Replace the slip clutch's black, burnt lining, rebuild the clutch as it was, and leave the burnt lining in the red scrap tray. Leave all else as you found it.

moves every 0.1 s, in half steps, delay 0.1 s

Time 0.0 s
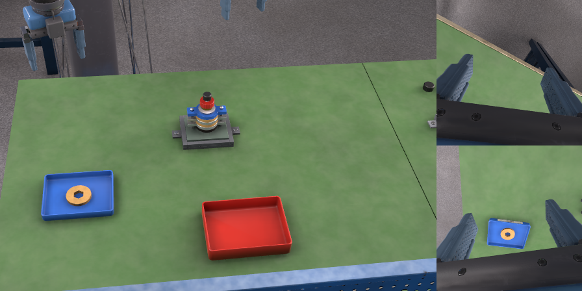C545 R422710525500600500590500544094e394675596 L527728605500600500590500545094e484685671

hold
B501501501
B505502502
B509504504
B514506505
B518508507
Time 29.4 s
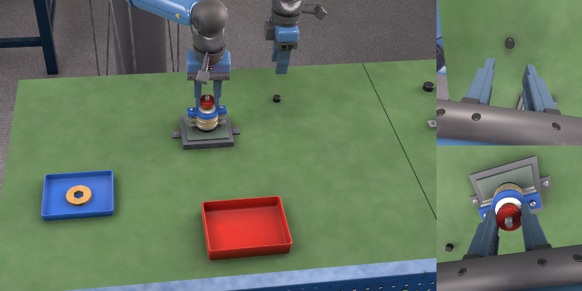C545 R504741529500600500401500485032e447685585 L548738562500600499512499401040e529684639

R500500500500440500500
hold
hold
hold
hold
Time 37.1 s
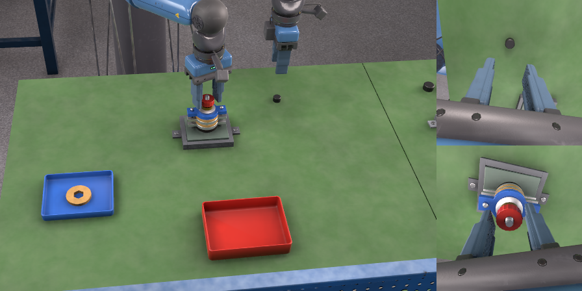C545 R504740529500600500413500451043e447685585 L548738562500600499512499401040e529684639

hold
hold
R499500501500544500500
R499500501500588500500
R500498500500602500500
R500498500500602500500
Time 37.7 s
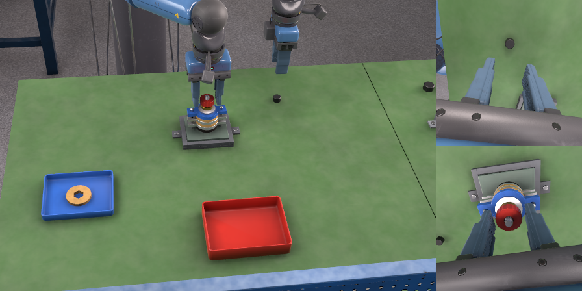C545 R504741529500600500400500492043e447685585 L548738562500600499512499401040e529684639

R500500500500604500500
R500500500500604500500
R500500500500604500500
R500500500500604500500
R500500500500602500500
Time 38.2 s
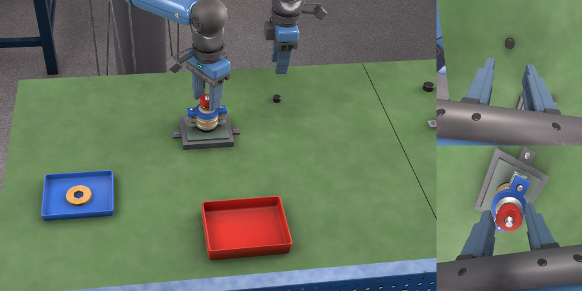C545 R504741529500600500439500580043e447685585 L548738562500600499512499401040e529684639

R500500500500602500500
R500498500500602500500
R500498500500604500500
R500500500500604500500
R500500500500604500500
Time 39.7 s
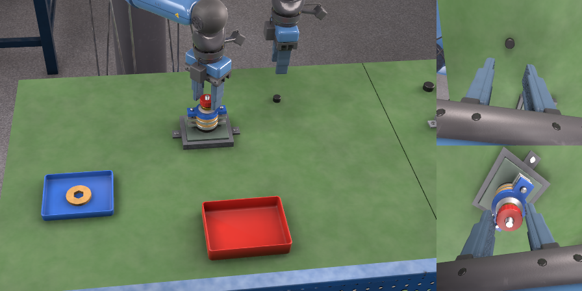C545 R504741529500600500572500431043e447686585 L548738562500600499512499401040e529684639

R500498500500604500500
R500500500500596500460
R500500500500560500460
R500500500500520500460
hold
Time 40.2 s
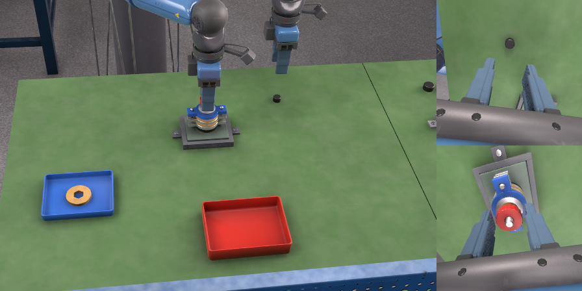C545 R504741529500600500504500400039e447685585 L548738562500600499512499401040e529684639

R499500501500500500466
hold
R499500501500492500500
R499498501500456500500
R500498500500416500500
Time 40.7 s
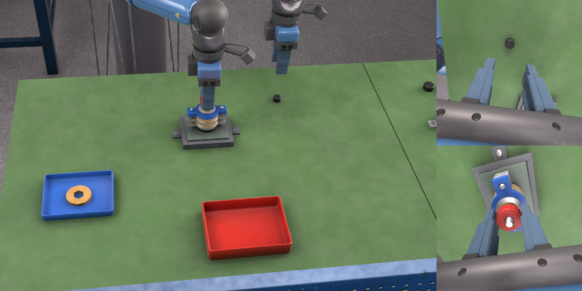C545 R504741529500600500511500401033e447685585 L548738562500600499512499401040e529684639

R500496500500400500500
R500496500500396500500
R500496500500396500500
R500494500500396500500
R500494500500396500500
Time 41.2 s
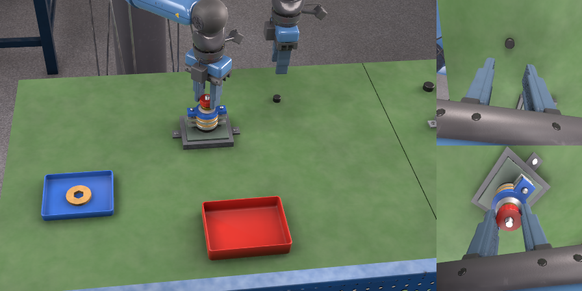C545 R504740529500600500583500444033e447686585 L548738562500600499512499401040e529684639

R500494500500398500500
R500494500500398500500
R500494500500396500500
R500494500500396500500
R500494500500396500500
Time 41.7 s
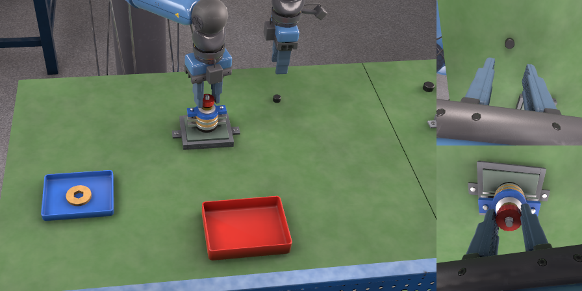C545 R504740529500600500592500539033e447686585 L548738562500600499512499401040e529684639

R500494500500396500500
R500494500500398500500
R500494500500398500500
R500494500500396500500
R500494500500396500500
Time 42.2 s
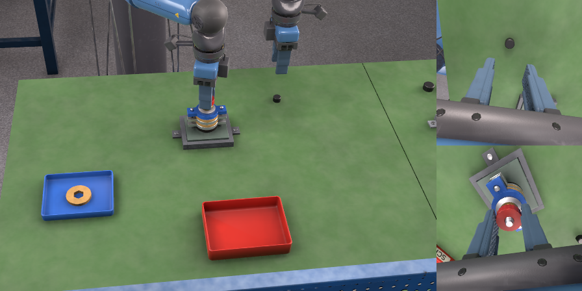C545 R504740529500600500507500600033e447686585 L548738562500600499512499401040e529684639

R500494500500398500500
R500494500500396500500
R500494500500396500500
R500494500500396500500
R500494500500398500500
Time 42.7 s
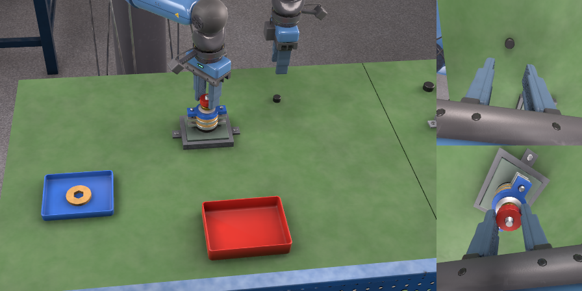C545 R504740529500600500420500560033e447685585 L548738562500600499512499401040e529684639

R500494500500398500500
R499494501500396500500
R499494501500396500500
R499494501500404500500
R499498501500440500500
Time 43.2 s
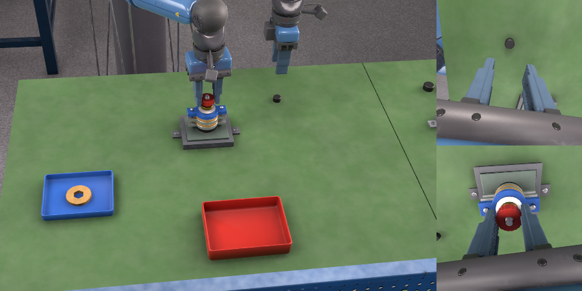C545 R504740529500600500406500467033e447685585 L548738562500600499512499401040e529684639

hold
hold
R500500500500500500500
hold
R500496503
R500484503
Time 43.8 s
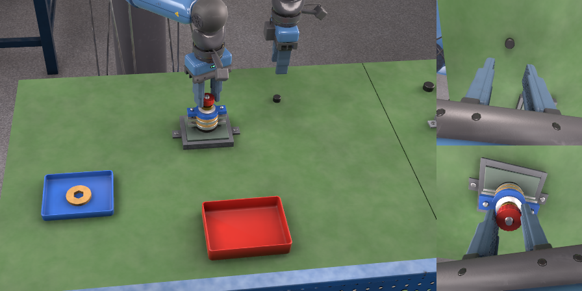C545 R504740529500600500413500451033e447685585 L548738562500600499512499401040e529684639

R499470501
R497460500500506500500
R493458499500516500500
R482474493500544500500
R469492489500574500500 L497498500500500500534
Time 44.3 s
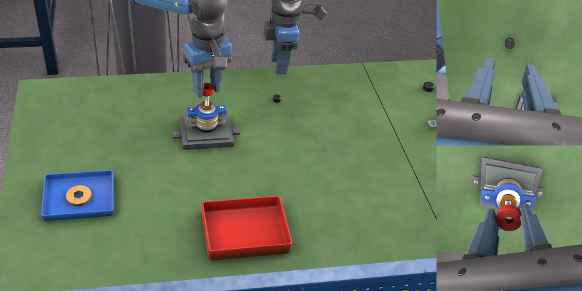C545 R503731529500600500410500456033e447685585 L548738562500600499512499401040e529684639

R460500486501592501500 L484496490
R457502484500602500500 L469492478
R454506484500606500500 L447488460
R454508484500606500500 L427484446
R456510485500606500500 L416480438
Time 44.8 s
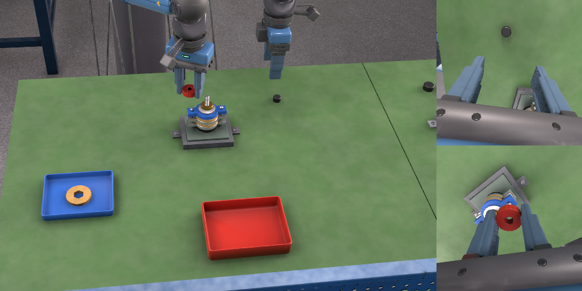C545 R493731525500600500409500541033e443686587 L541736557500600500512499401072e528684636

R456516485500606500500 L413480438501500501500
R456526485500606500500 L413482438
R456534485501606501500 L414486436
R456538485501606501500 L417492439
R456542485499606501500 L423500445
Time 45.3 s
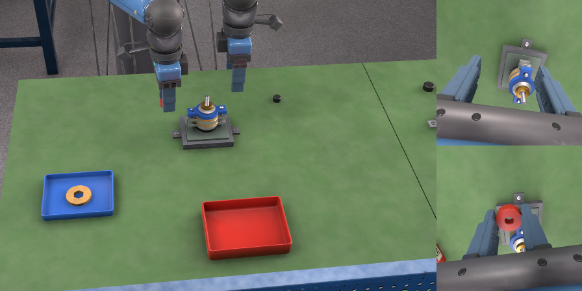C545 R480737521500600500488500599033e440686590 L517732539500600500512500401074e522677619

R456544485499606501500 L444520460
R456546485500606500500 L466542475
R457550487500604500500 L484566488
R462554488499598501500 L497580497
R473562491499572501500 L501574501
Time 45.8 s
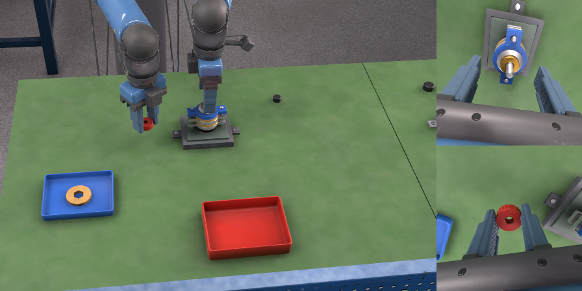C545 R468750517500600501579499562033e439686591 L504741529500600501512501401074e516670607

R483566495500542500500 L501560501
R491552497499518499500 L501540501
R499530499 L501524501
R500512500500500500500 L500510500
hold
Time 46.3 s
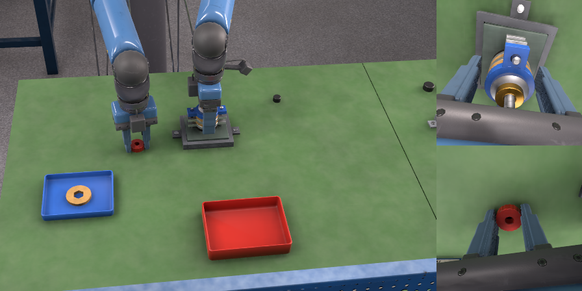C545 R463765515500600500596500528033e439686589 L504756529500600500512500401074e516667602

hold
hold
L499500499
R500500503500500500521 L499500499500500500460
L499500499500500500460
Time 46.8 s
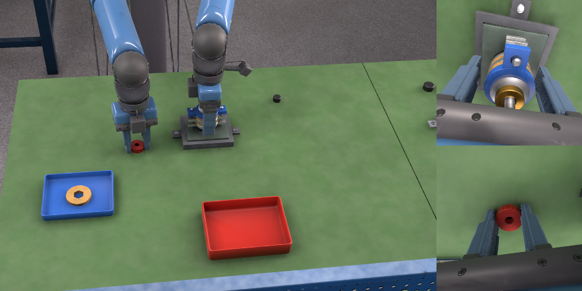C545 R463765515500600500596500528033e439686589 L504756529500600500512500401074e515667602

L500500500500500500460
hold
R500500500 L500498500499500499460
L500500500499500499490
R500498500 L500498500500500500490
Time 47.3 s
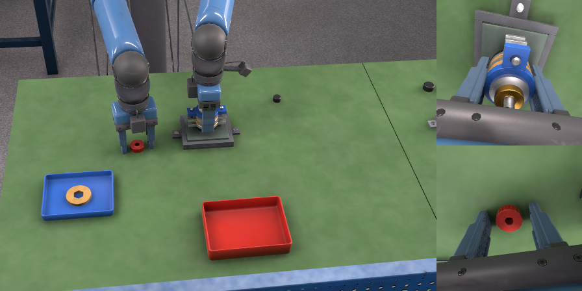C545 R463765515500600500596500528054e439686589 L504756529500600500512500401054e515667602

R500486500 L500494500500500500490
R500470497500496500500 L500486500
R498452490500482500500 L500470500
R496442485500462500500 L500458500
R494444472500436500500 L500454500
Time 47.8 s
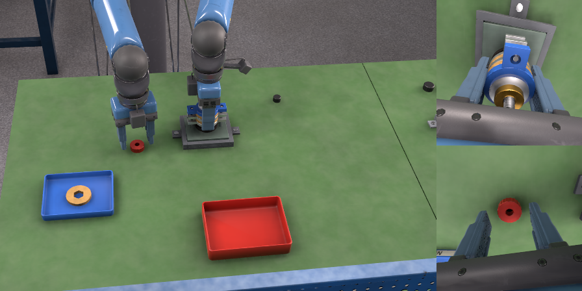C545 R463759514500600500594500534054e439686589 L504753529500600500511500401054e516668604

R492452462500414500500 L500452500
R492456456500406500500 L500450500
R491456455499404501500 L499448499
R489456456499404501500 L500452500
R490458462500410500500 L500458500
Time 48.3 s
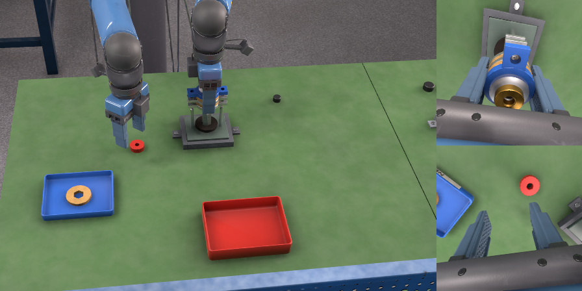C545 R461745504500600500542500591054e441685581 L504740529500600500512500401054e516671608

R494468472500432500500 L500468500
R497480483500458500500 L500480500
R497492492500480500500 L500490500
R499498499
hold
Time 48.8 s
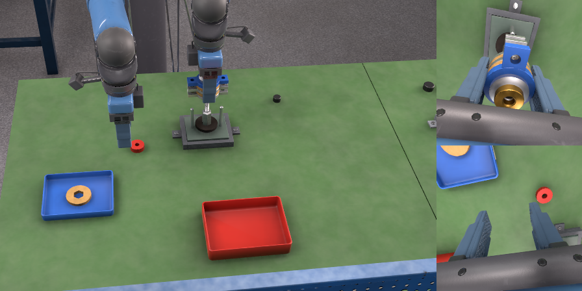C545 R459738497500600500488500599054e442684575 L504733529500600500512500401054e516671608

hold
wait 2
R501500501
R501500501500498500500
hold
hold
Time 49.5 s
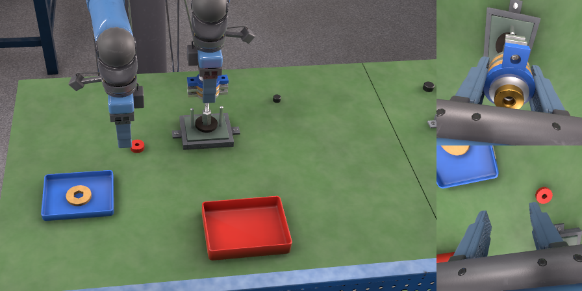C545 R460738497500600500488500599054e442684575 L504733529500600500512500401054e516671608

R510496510500500497520 L503496503
R526492519501500493500 L511496505
R547488535503500486500 L523496508
R567484548501502479500 L533496512
R579482557502500475500 L546496519
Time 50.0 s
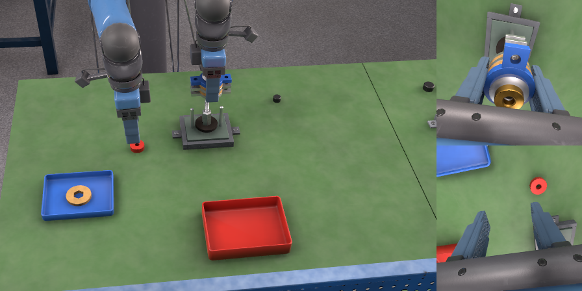C545 R465737501506600501487500599065e442685578 L506733530500600500512500401054e517672609

R584480560502500472500 L556494523
R586482561504500470500 L561496523
R587484562505500472500 L564500523
R587484559505500472500 L564502523
R583488558502500472500 L564504523501498499500
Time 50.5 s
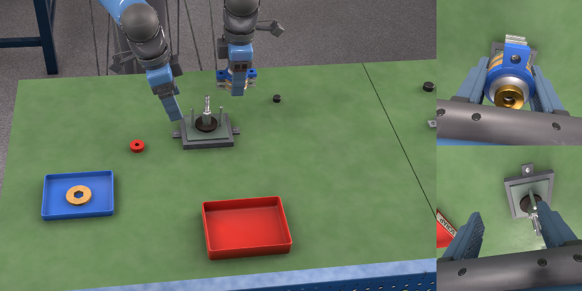C545 R489732518531595504488500599074e440686589 L522732536500600500512500401054e523676616

R569500550502500475500 L564506523
R552516539504500482500 L564506523
R531538522503500489500 L565508524500500500500
R516560510500500494500 L564510523
R506574503 L560510522
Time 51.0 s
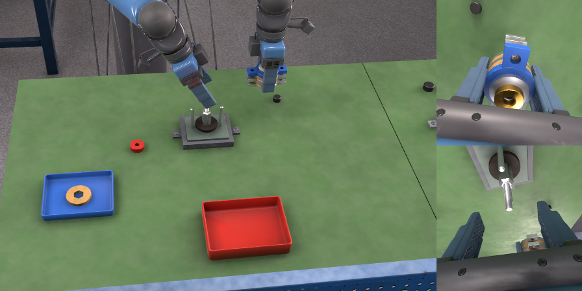C545 R505735529548587506488500599074e437687595 L540735542500600500512500401054e529678621

R501576501 L555508520
R499564501 L547506518
R497548500 L537504514
R497534500 L524502510
R499520501 L513500504
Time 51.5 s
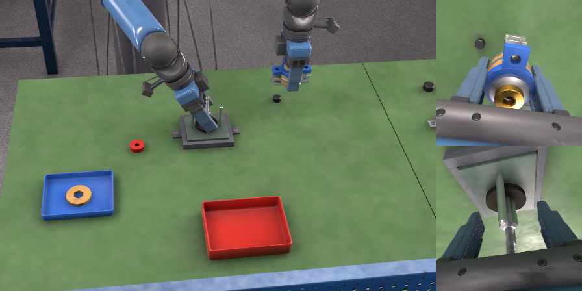C545 R506754530549587506488500599074e438687594 L554738547500600500512500401054e533679624

R500508500 L506498503
R500502500
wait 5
L499496501
hold
hold
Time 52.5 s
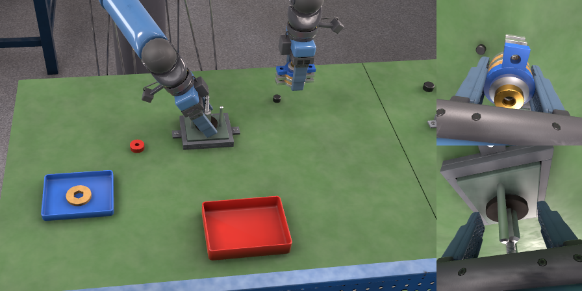C545 R506757530549587506488500599074e438686593 L556738548500600500512500401054e534679624

R501498499
R501498499501500499460
R501500499501500499460
R499500499500500500460
hold
R499498501500500500460
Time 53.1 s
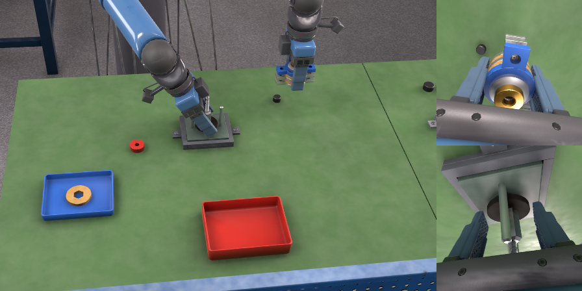C545 R506757529550587506488500599056e438686593 L556738548500600500512500401054e534679625

R500498500500500500490
R500496500500500500490
R500484500500500500490
R500468500
R500444500
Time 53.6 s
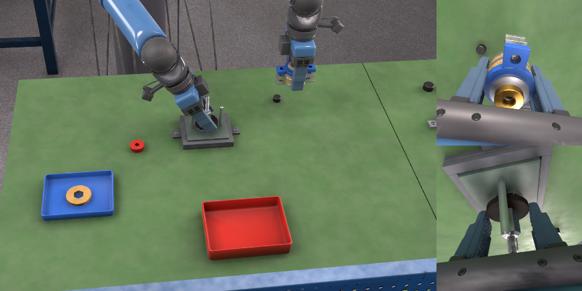C545 R506754529549587507488499599053e438686593 L556738548500600500512500401054e534679625

R500426500
R500418500
R500418500
R501430496500502500500
R503448486500506497500
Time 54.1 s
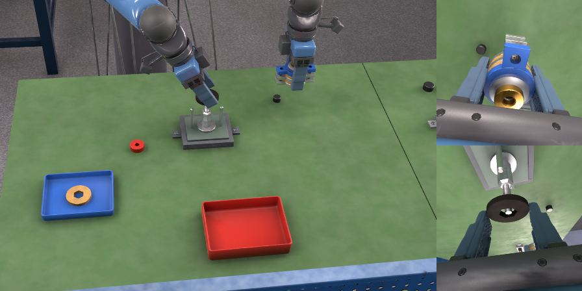C545 R506734529549587506488500599053e437687595 L556738548500600500512500401054e534679625

R509474464500518494500
R516496440500530494500
R521508418500538492500
R524512403498546490500
R525516396497550489500
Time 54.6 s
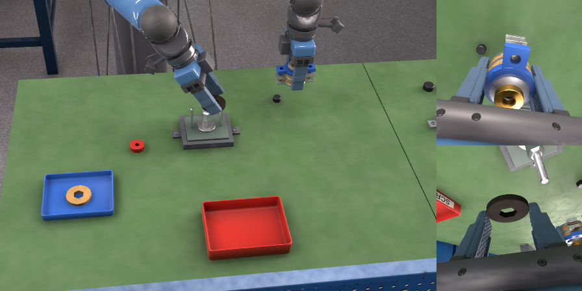C545 R510730513554584493514500599053e440686589 L556738548500600500512500401054e534679625

R524518395496550490500
R522520396494550492500
R522520396494550492500
R522520396493550490500
R521520398491550492500
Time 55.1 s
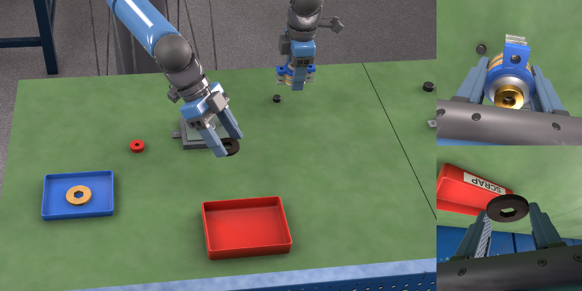C545 R517736484551578464558499582053e447684576 L556738548500600500512500401054e534679625

R518520404491548494500
R516518412491544494500
R512512433493532496500
R508506460497520497500
R503502483499510499500
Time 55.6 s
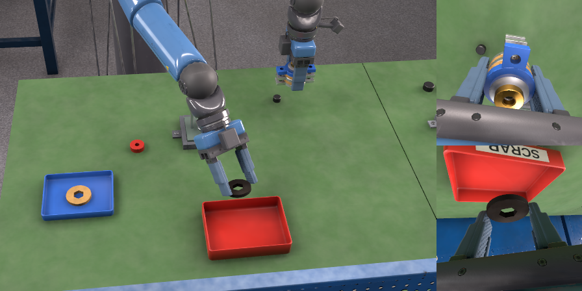C545 R522741461538572442584500554053e458678562 L556738548500600500512500401054e534679625

hold
hold
hold
hold
R500510500e500510500 L500508500e500510500
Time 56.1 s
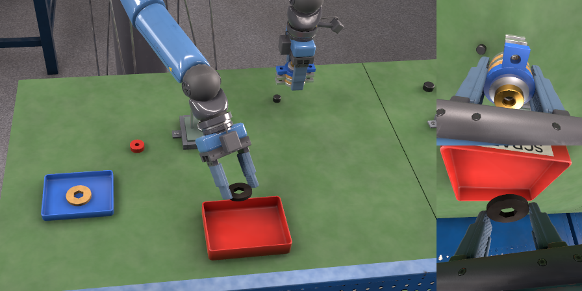C545 R522741460536572441585500552053e459677560 L556738548500600500512500401054e534679625

R500524500e500524500 L500522500e500524500
R500530500e499534501 L500528500e500532500
R500524500e499530501 L499522499e500528500
R499512501e499516501 L499510499
L499500501
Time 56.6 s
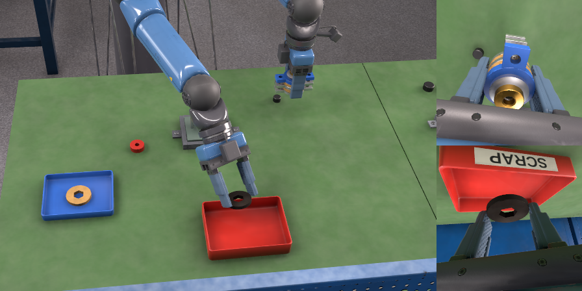C545 R522747460536572441585500552053e459683560 L556744548500600500512500401054e534685624

hold
hold
hold
R508500486
R515504473
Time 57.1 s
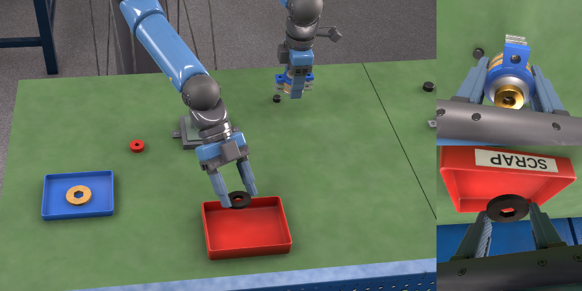C545 R522747460536572441585500552053e459683560 L556744548500600500512500401054e534686625

R515514470
R511528477
R505542489
R500552497
R500544500
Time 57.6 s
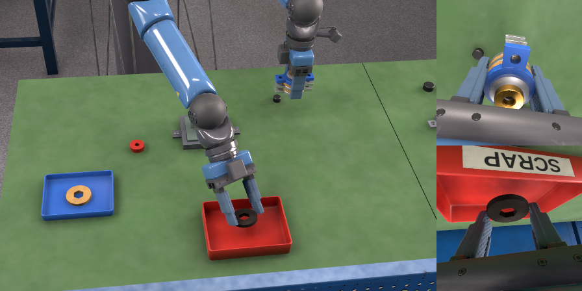C545 R525755453536572441585500552053e466675549 L556744548500600500512500401054e534686625

R499526501500500500513
R499512504e523458464
hold
hold
hold
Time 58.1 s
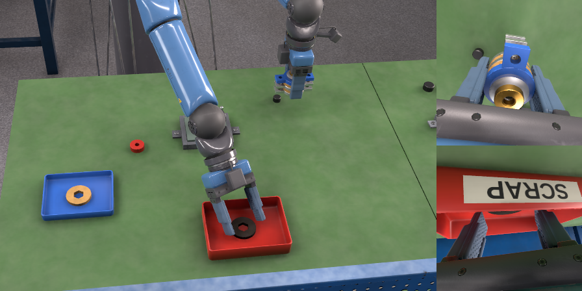C545 R525761454536572441585500552066e472664538 L556744548500600500512500401054e534686625

R499494499e488524519
R500482500e471552544
R499466501e464560557
R499450501e468548550
R499454501
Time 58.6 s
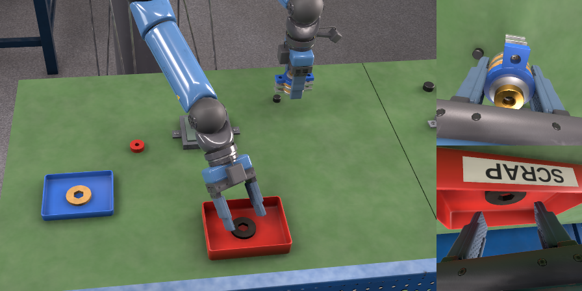C545 R525757453536572441585500552066e467673546 L556744548500600500512500401054e534686624

R500468500
R500484500
hold
hold
R500498500
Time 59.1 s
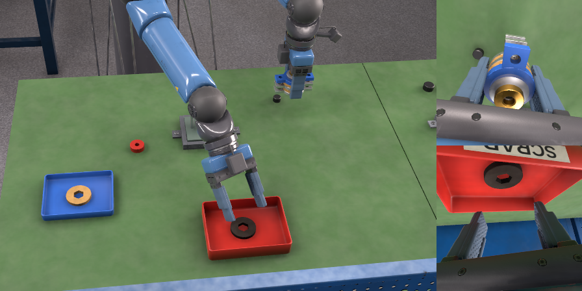C545 R525750454536572441585500552066e464677551 L556744548500600500512500401054e534686625

hold
R499490501e500492500 L500488500e500492500
R500478500e500478500 L500474500e500478500
R500468500e501466499 L500466500e500468500
R499468501e501468499 L499468501e500468500
R499482501e500480500 L499480501e500482500
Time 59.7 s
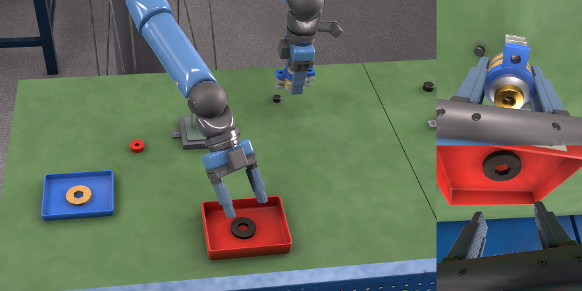C545 R525745453536572441585500552066e464673551 L556740548500600500512500401054e534682624

hold
hold
hold
L500498500
R499498501500500500508
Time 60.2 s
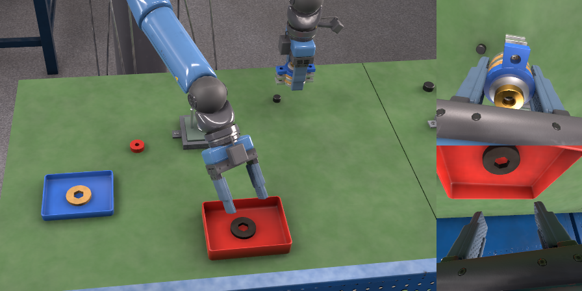C545 R525743453536572441585500552066e464671551 L556738548500600500512500401054e534679624

R489498506501504501500
R473500510503508503500
R446504515509516506500
R417508522514524505500
R400508528517530505500
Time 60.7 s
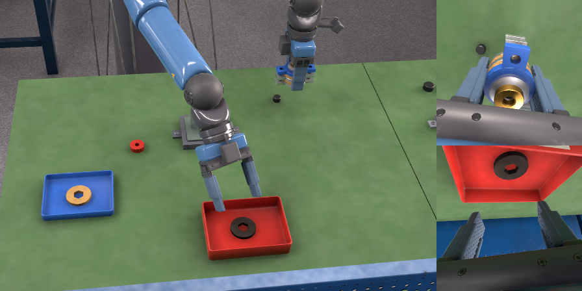C545 R521743455532574441588500548074e461674555 L556738548500600500512500401054e534679624

R396508533518532507500
R393508533518532507500
R393510533520532505500
R394510534521532504500
R394510534521534504500
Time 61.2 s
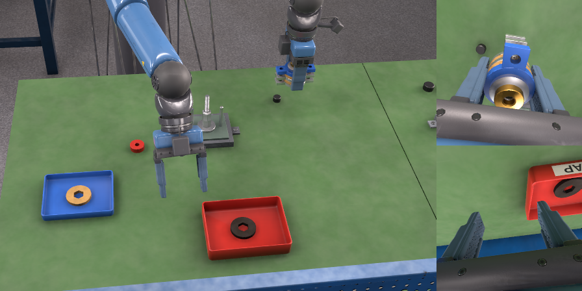C545 R490746464510586450598499518074e451680565 L556738548500600500512500401054e534679624

R394510534521534501500
R396508536520532500500
R396508536520532500500
R397508534521532498500
R400508534521532495500
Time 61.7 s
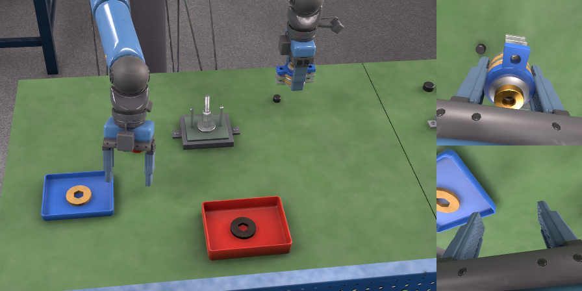C545 R460749474496594467599499486074e443683570 L556738548500600500512500401054e534679624

R406506534518530495500
R427506527514524497500
R452504518510516498500
R475500509506508500500
R492500503
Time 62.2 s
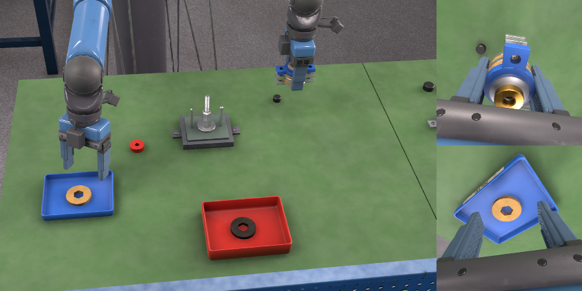C545 R438751482494598483593499462074e438683571 L556738548500600500512500401054e534679624

hold
R500498500500500500500
R500498500
R499500496496500501500
R496504490490500504500
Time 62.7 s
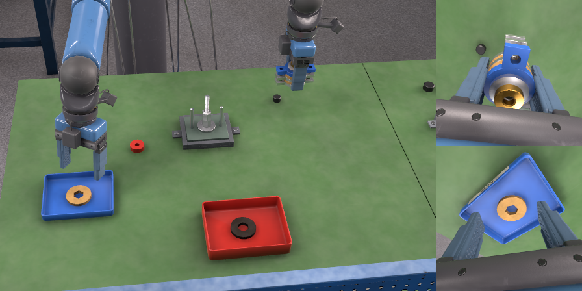C545 R437751482493598484592500461074e438683571 L556738548500600500512500401054e534679624

R493508482479500510500
R490514473468500513500
R488518472465498513500
R490522476469498512500
R494528483479500507500
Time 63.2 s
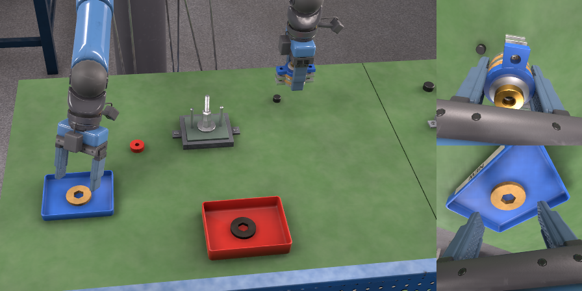C545 R435755476484591461592500462074e438685576 L556738548500600500512500401054e534679624

R497538492490500504500
R499534496
R500522500
R500510500
hold
